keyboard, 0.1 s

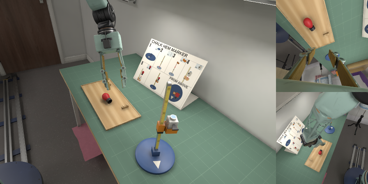R -85 471 691, 20 83 -52, 98 -20 5, 65. Camera 640, 3 60 80, 100 -6 0

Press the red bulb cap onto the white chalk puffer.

> a8 f5 w10 k2 q4
